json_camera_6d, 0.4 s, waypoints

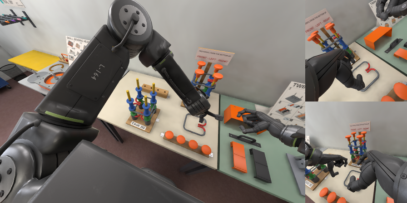R 336 80 404, -71 23 67, 32 -74 60, 24, tips 14 14 90, 14 64 91, 6 37 62, -9 34 55, -18 33 50. L 257 78 511, 23 73 64, -58 63 -52, 24, tips 14 -14 91, 13 -65 92, 5 -36 62, -8 -34 56, -18 -33 50. Base. Camera 642, 0 -63 -78
{"right": {"position": [0.336, 0.080, 0.404], "rotation": [-0.628, -0.637, -0.447, 0.322, -0.736, 0.596], "gripper": 0.024, "thumb": [0.014, 0.014, 0.090], "index": [0.014, 0.064, 0.091], "middle": [0.006, 0.037, 0.062], "ring": [-0.009, 0.034, 0.055], "little": [-0.018, 0.033, 0.050]}, "left": {"position": [0.257, 0.078, 0.511], "rotation": [0.785, 0.250, -0.567, -0.576, 0.632, -0.519], "gripper": 0.024, "thumb": [0.014, -0.014, 0.091], "index": [0.013, -0.065, 0.092], "middle": [0.005, -0.036, 0.062], "ring": [-0.008, -0.034, 0.056], "little": [-0.018, -0.033, 0.050]}, "base": [0.000, 0.000, 0.000]}

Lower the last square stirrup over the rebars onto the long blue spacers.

{"right": {"position": [0.336, 0.080, 0.403], "rotation": [-0.627, -0.637, -0.448, 0.322, -0.736, 0.595], "gripper": 0.024, "thumb": [0.014, 0.014, 0.091], "index": [0.014, 0.065, 0.091], "middle": [0.006, 0.037, 0.062], "ring": [-0.009, 0.034, 0.055], "little": [-0.018, 0.033, 0.050]}, "left": {"position": [0.277, 0.107, 0.591], "rotation": [0.865, 0.255, -0.431, -0.477, 0.682, -0.554], "gripper": 0.024, "thumb": [0.013, -0.014, 0.091], "index": [0.013, -0.065, 0.092], "middle": [0.005, -0.036, 0.062], "ring": [-0.008, -0.034, 0.055], "little": [-0.017, -0.033, 0.050]}, "base": [0.000, 0.000, 0.000]}
